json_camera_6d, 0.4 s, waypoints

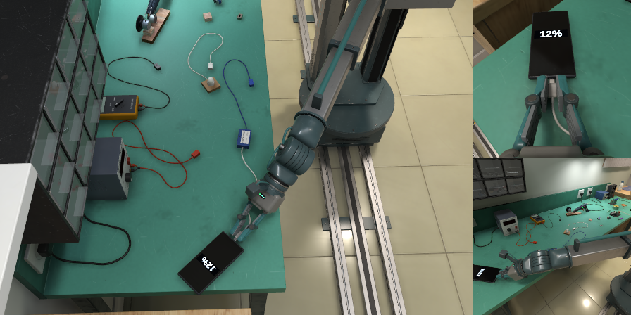R 8 181 1145, -57 81 16, -72 -58 39, 12. Base. Camera 1074, 0 -55 -83
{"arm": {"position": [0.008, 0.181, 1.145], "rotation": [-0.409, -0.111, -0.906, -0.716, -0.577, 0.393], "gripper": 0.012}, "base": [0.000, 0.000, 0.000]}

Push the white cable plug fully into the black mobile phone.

{"arm": {"position": [0.002, 0.187, 1.146], "rotation": [-0.409, -0.111, -0.906, -0.716, -0.577, 0.393], "gripper": 0.000}, "base": [0.000, 0.000, 0.000]}
